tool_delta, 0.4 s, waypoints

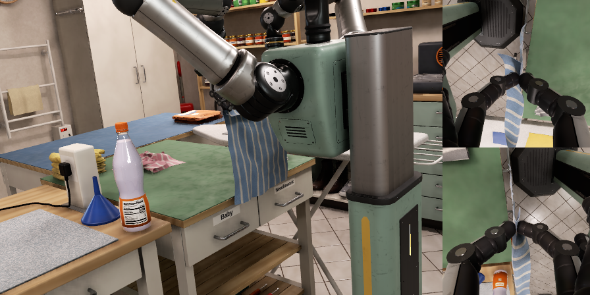R 158 215 1506, -2 99 -11, 74 -6 -67, 0, tips 0 -9 144, 23 78 145, 0 7 145, -23 78 145. L -3 205 1326, 11 99 1, -73 7 68, 0, tips 0 12 146, 23 -78 145, 0 -3 148, -23 -87 141. Base. Camera 1347, -2 24 97, 99 10 0

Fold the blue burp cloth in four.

R500499500t500508496i500500500m500487494r500500500 L500500500500500500501t500487494i500500500m500519490r500500500 B500500500
